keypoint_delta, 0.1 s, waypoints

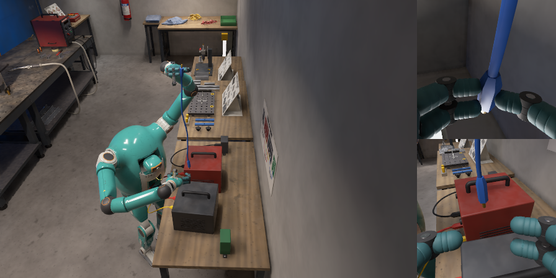R -168 1196 1242, 30 34 89, 95 -2 -31, 43, tips 0 -30 130, 12 29 131, -12 29 131. L -138 602 1327, 43 -29 -86, 90 9 42, 11, tips 0 16 130, 12 -12 132, -12 -12 131. Base. Camera 1565, -1 60 80, 100 1 0

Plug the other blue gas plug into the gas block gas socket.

R513512534499492503507494498t500499500i500501500m500500500 L496499500489500494509502504t500479484i500521482m500513493 B500500500
